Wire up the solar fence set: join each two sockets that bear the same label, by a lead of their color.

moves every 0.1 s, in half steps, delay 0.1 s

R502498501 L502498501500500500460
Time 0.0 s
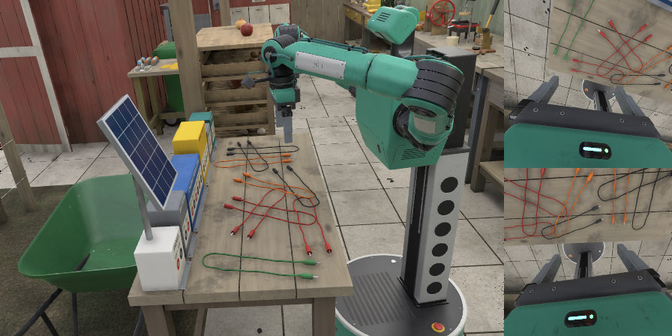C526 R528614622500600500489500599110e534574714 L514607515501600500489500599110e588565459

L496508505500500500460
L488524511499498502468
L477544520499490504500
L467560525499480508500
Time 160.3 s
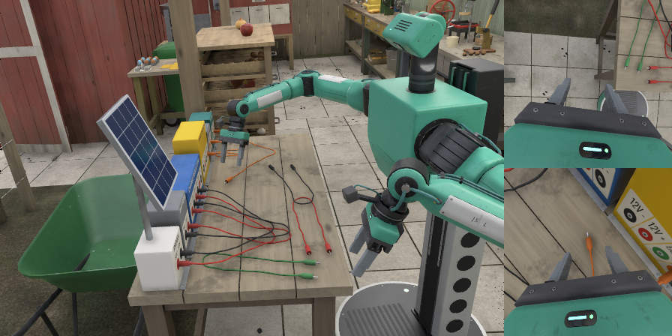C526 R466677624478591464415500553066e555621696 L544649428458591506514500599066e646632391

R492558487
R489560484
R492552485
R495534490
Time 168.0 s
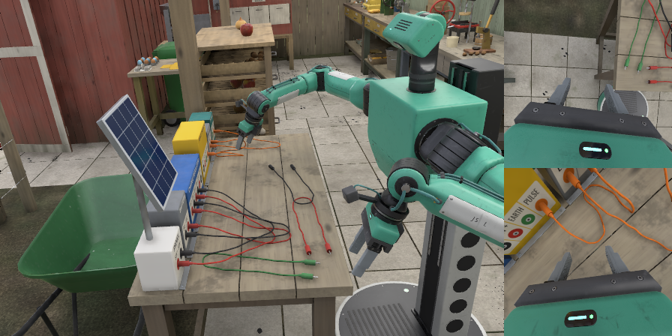C526 R480672657466590526562501579066e569619704 L544649429458591506514500599066e646632391

R557500460499538497500
R557500460501538498500
R557500460500538500500
R557500460500538500500
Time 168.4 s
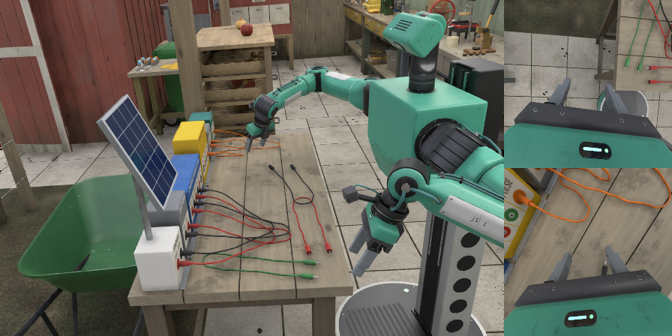C526 R492672648475590534581500558066e565619702 L544649428458591506514500599066e646632391

R560502459500536500500
R560504459500532500500
R554512465498524499500
R542520476498512499500
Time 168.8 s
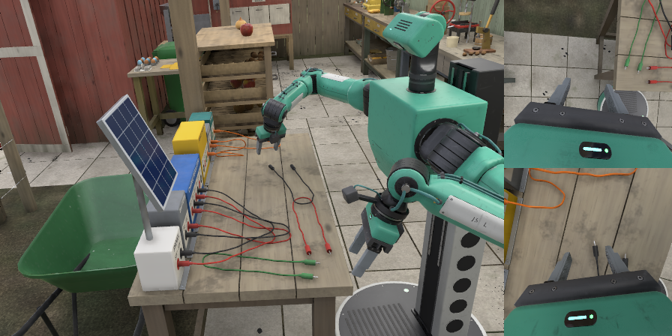C526 R504673639484590540593501537066e559620699 L544649428458591506514500599066e646632391

R524520491500504500500
R510516501
R503510503
hold
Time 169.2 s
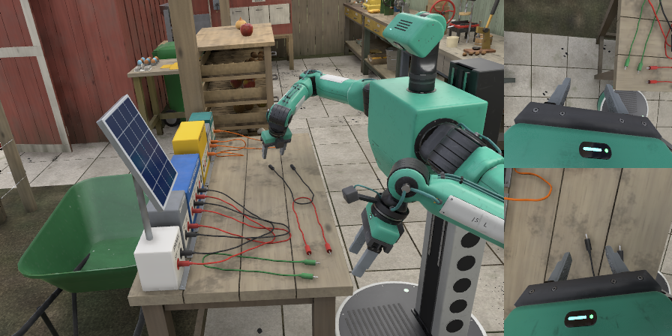C526 R509677637485590540594501533066e558622698 L544649428458591506514500599066e646632391

hold
hold
R499518504500500500460e498498499
R497540509499498497500
R493556515498496499500
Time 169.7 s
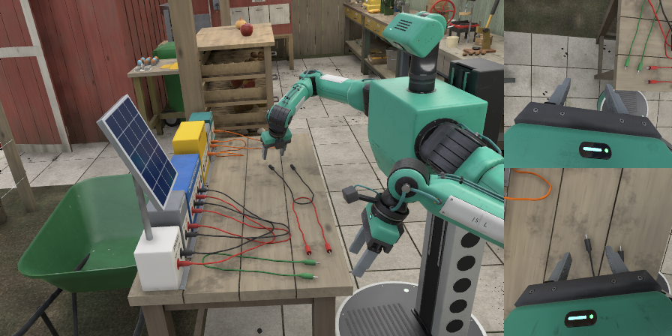C526 R508679638485590540594500533065e558622698 L544649428458591506514500599066e646632391

R494562517498496499500
R497552516
R496534513
R497514508
